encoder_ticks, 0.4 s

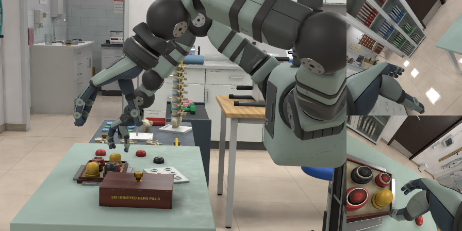R joints 132 10 -2 102 21 3 22, 557 -345 68, -2 -1 -100, 79 -61 -1, 51, tips 13 7 105, 20 72 106, 5 71 106, -9 34 55. L joints 167 61 41 103 74 -15 -54, 468 378 308, 0 0 -100, -100 0 0, 81, tips 13 10 103, 18 -89 104, 3 -89 105, -11 -90 102. Torso joints 675. Base. Camera 329 1215 482, 3 -98 -19, -100 -4 3
3555,2157,2022,3203,2292,2085,2299,51,13,7,105,20,72,106,5,71,106,-9,34,55,3948,2744,2518,3215,2889,1878,1428,81,13,10,103,18,-89,104,3,-89,105,-11,-90,102,675,0,0,2048

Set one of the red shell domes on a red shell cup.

3602,2274,1906,3223,2206,2117,2161,52,13,7,105,20,72,106,5,72,106,-9,34,55,3947,2744,2518,3214,2889,1878,1428,81,13,10,103,18,-89,104,3,-89,105,-11,-90,102,675,0,0,2048
